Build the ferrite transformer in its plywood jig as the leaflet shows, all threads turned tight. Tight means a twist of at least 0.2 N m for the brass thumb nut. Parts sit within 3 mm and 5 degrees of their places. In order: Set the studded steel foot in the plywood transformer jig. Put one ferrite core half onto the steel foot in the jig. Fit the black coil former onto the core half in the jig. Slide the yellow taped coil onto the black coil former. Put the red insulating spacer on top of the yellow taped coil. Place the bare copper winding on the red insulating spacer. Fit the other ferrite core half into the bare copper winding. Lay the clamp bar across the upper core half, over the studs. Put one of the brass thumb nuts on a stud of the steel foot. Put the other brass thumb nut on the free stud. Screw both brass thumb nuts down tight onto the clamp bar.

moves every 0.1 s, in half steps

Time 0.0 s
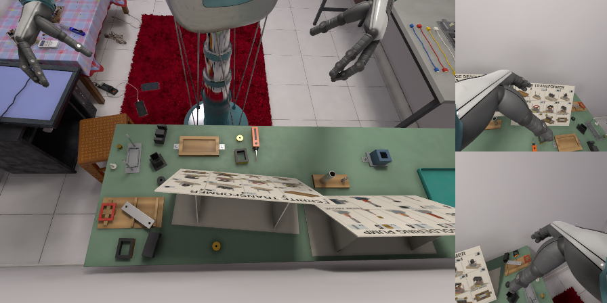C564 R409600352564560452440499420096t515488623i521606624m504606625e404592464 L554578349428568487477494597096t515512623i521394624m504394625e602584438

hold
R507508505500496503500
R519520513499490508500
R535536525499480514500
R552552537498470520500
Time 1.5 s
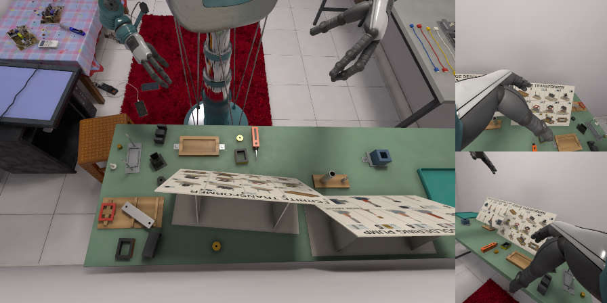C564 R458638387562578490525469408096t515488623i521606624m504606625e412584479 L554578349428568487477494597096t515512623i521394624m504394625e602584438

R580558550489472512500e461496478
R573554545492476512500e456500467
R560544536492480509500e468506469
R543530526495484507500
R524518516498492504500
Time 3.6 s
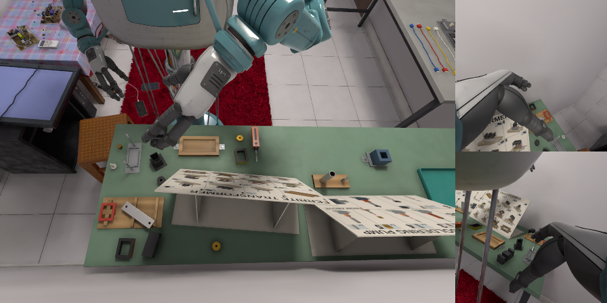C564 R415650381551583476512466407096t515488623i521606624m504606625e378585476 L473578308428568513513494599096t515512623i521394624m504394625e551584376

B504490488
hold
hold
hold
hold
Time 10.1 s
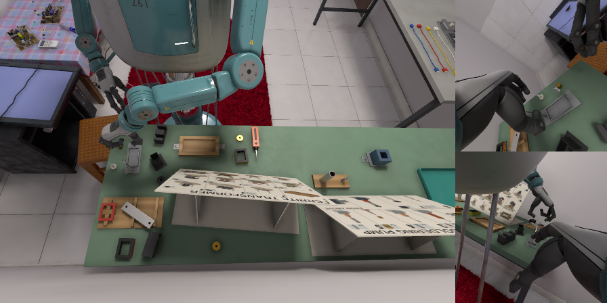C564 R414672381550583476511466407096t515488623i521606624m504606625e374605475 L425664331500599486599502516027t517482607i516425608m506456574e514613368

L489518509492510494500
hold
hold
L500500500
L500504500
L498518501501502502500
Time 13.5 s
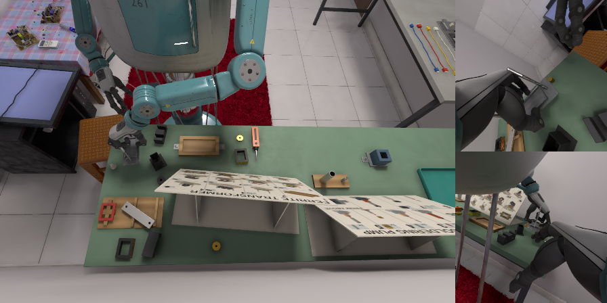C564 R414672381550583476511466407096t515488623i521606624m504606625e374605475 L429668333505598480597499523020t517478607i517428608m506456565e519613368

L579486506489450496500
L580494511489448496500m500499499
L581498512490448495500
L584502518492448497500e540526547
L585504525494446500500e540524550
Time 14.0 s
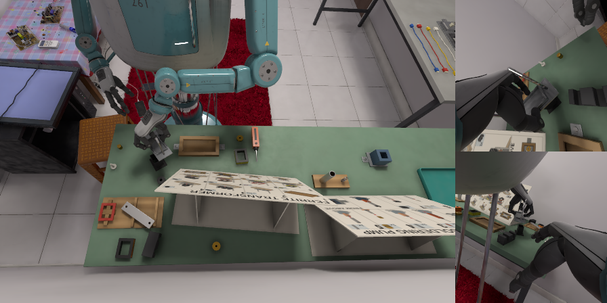C564 R414672381550583476511466407096t515488623i521606624m504606625e374605475 L451666336518596477576501565021t517478607i517428608m506455563e532621380

L579506528498448501500e534522552
L572506528501448504500e527520550
L565506524502448506500
L558504519505448509500
L553504516506448510500
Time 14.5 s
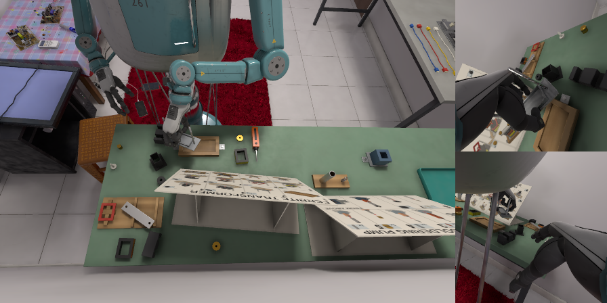C564 R414672381550583476511466407096t515488623i521606624m504606625e374605475 L470667342521597488538503592021t517478607i517428608m506455563e539626392

L550504515506450510500
L546516514506450510500
L542530512506454510500
L528546508504470507500e504508526
L514556504500486503500e503504516
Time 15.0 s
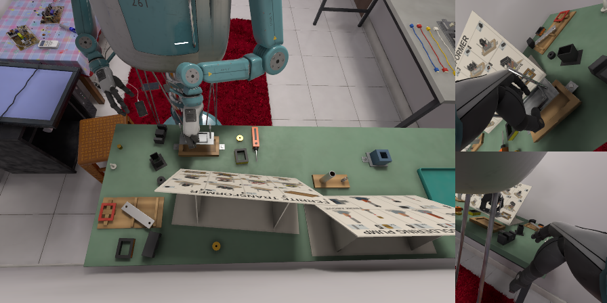C564 R414672381550583476511466407096t515488623i521606624m504606625e374605475 L481673346514599500498500600021t517478607i517428608m506455563e540629402

L504554502500494500500
L501540502
L500520500
L500506500
hold
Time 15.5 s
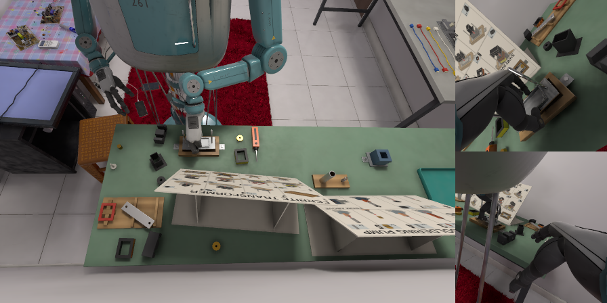C564 R414672381550583476511466407096t515488623i521606624m504606625e374605475 L481682346514599501495500600021t517478607i517428608m506455563e540630403

hold
L499504498501504502500
L499508496503506500500
L502508496
L500508497
L500508500
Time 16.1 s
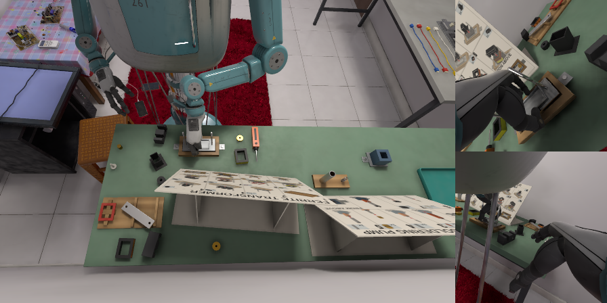C564 R414672381550583476511466407096t515488623i521606624m504606625e374605475 L482684345514599502498499600021t517478607i517428608m506455563e540630403

L498508501
L500508500
L500506500
hold
L500500500
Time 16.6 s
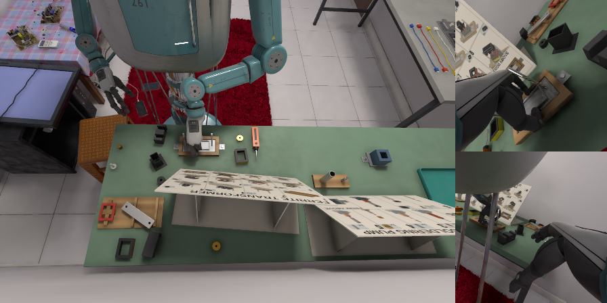C564 R414672381550583476511466407096t515488623i521606624m504606625e374605475 L482686346514599502498499600021t517478607i517428608m506455563e540630403

hold
hold
Lt500494497i501506498
Lt500499500i500501500
Lt500501500i500499500
L500496500t500502500i500498500
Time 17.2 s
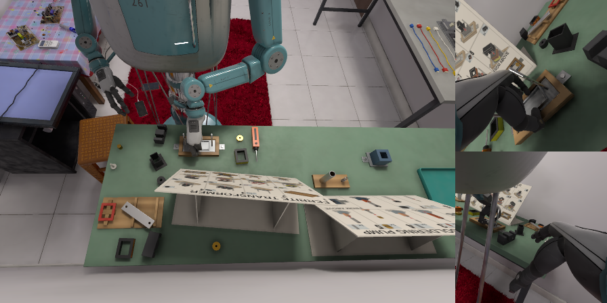C564 R414672381550583476511466407096t515488623i521606624m504606625e374605475 L481686346514599502498499600022t517478607i517428608m506455563e540630403

L500484500t500503500i500497500
L500468500t499506500i499494500m500501503
L500450500m500501507
L500438500m500502507e508492485
L500432500m500500506e507492481
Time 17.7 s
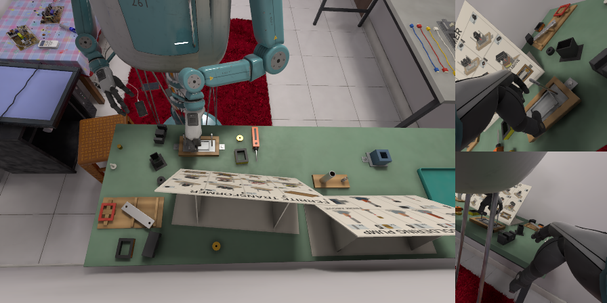C564 R414672381550583476511466407096t515488623i521606624m504606625e374605475 L482675346513599501498499600030t516484607i516422608m506457570e541629402

L500430500m500500505
L500430500
L500434500
L500446500
L500460500
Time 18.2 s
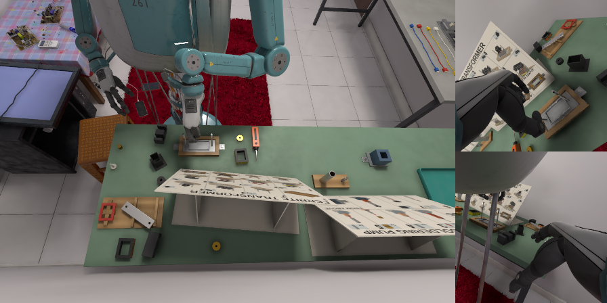C564 R414672381550583476511466407096t515488623i521606624m504606625e374605475 L482658346513599501498499600030t516484607i516422608m506457574e541628398

L500478500
hold
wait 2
Lt500500501i500499502m500500501
Lt501504508i500493510m499499512
Lt502513514i502483516m499489532
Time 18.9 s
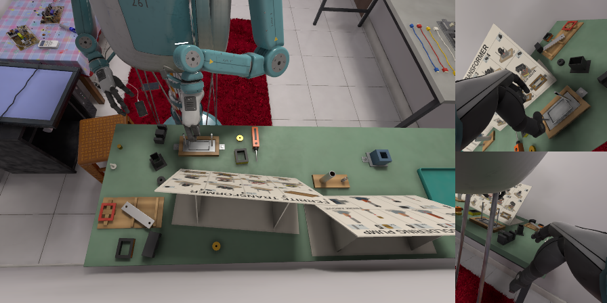C564 R414672381550583476511466407096t515488623i521606624m504606625e374605475 L482657346514599502498499600035t517487612i516417615m506457581e540628397

Lt498522514i506477513m499460546
Lt499523508i507482506m501441537
Lt499514502i503492501m501455518
Lt500505500i503498500m501475502
Lt499503500m501489500
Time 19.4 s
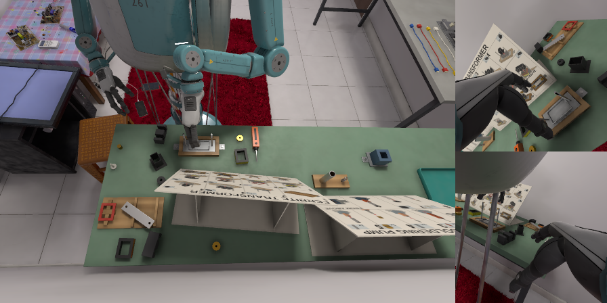C564 R414672381550583476511466407096t515488623i521606624m504606625e374605475 L482657346514599502498499600096t516511623i523395624m506399625e540628397

hold
Lm500496500
hold
R504502489500496500500 L496502498503508497500t500495501i500505501m500505500
R508508469500488500500 L489504499508520494500t500489501i500511501m500511500
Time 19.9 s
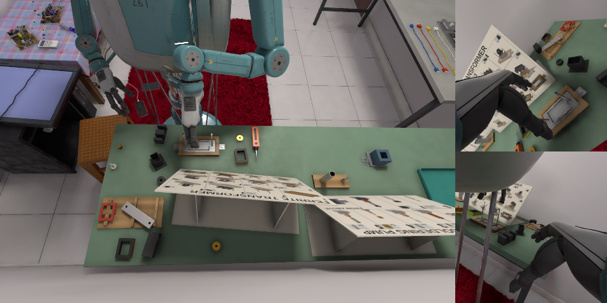C564 R415672380551583477513466407096t515488623i521606624m504606625e373606474 L481657346515599503502497600096t515509624i524398625m506397625e540627396

R510512441503478497500 L482504500513532491500t500488501i500512500m500512500
R513514413507468496500 L476506500517540489500t500487500i500511500m500512500e496486464
R510510389513464500500 L472508501518544487500t500488500i500511500m500512500e493484458
R504502373521466503500 L472508501520546486500t500487500i500512500m500512500
R499494372531470505500 L471508503519548489500t500489500i500511500m500512500
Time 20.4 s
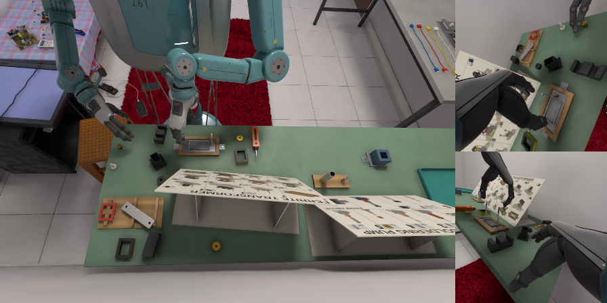C564 R418675354554584502539477411096t515488623i521606624m504606625e361622444 L475659346529595509538480590057t515489624i524418625m506416625e538624387

R497486379536472506500 L467508507519548489500t500494500i500501500m500502500
R498484399535478504500 L459510511518548493500t500501500i500501500m500501500
R499484428528484505500e509504384 L451512513517548501500t500502500i500501500m500501500
R501490457517492504500e511500433 L451516516515548508500t500493499i500506499m500506499
R501494483 L455518518510548515500t500498500i500502500m500502500
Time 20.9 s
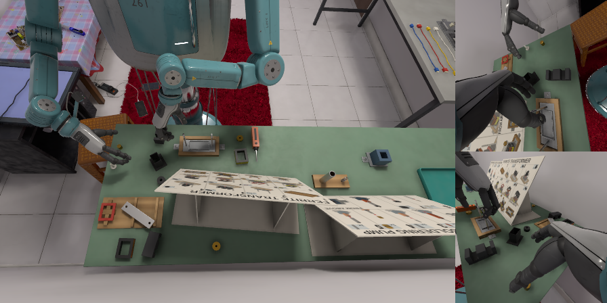C564 R417672336549582531553500415096t515488623i521606624m504606625e360626409 L463662349534594509572468562046t515484624i524423625m506422625e533622381

L456520516506546519500t500495500i500502500m500503500
L460522515504546523500t500501500i500499500m500500501
L463524516502546524500
L465524514504546526500
L466524513502546524500m500500499
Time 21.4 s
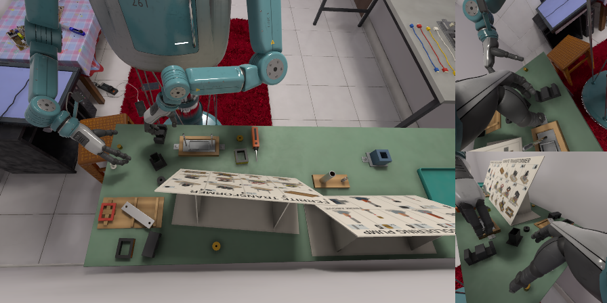C564 R417672336549582530553500415096t515488623i521606624m504606625e360626409 L453668353518598501594482528046t515484624i524422625m506422626e535621381

L467524510502546524500
L469522510501542523500
L475518508503534519500
L484512506502522512500
L491504502501510507500
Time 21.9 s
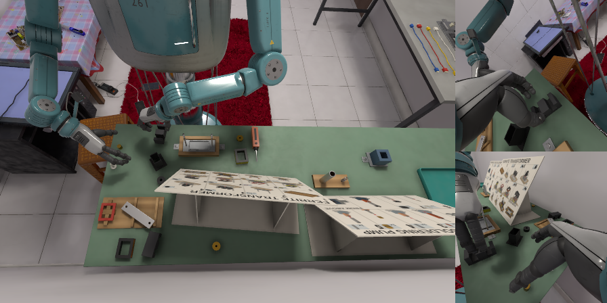C564 R417672336549582530553500415096t515488623i521606624m504606625e360626409 L445673355501600500600499494047t515484624i524422625m506423625e534620380

L498500501
hold
hold
hold
L498516501
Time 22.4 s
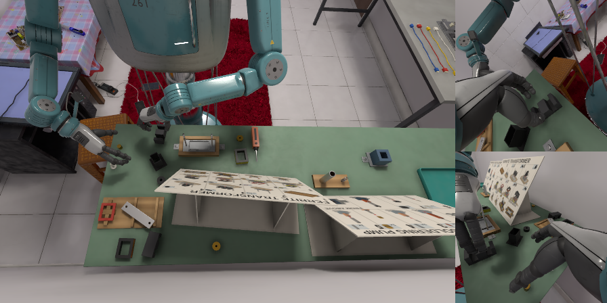C564 R417672336549582530553500415096t515488623i521606624m504606625e360626409 L445673355500600500600500494047t515484624i524422625m506423625e535620380

L497530503499502498500
L497538503
L498536501
L498530501
L498522501
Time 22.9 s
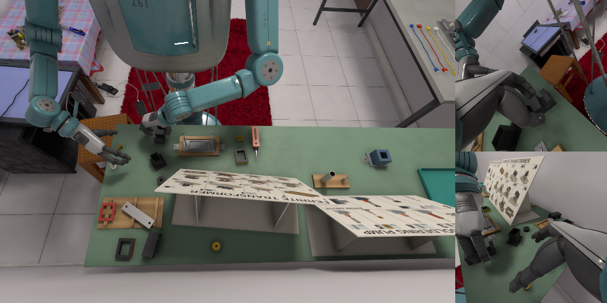C564 R417672336549582530553500415096t515488623i521606624m504606625e360626409 L445682356500600500600500493047t515484624i524422625m506423625e532622381

L500512500
hold
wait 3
Lt500496500i500504500m500504500
hold
Lt500496500i500504500m500504500
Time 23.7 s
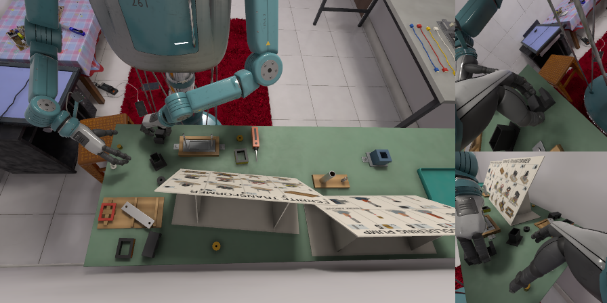C564 R417672336549582530553500415096t515488623i521606624m504606625e360626409 L445683356500600499600500493041t515481624i524425625m506426625e532622382

Lt500496500i500504500m500504500
Li500504500m500504500
Lt500497500i500504500m500504500
Lt500497500i500504500m500504500
Lt500497500i500504500m500504500
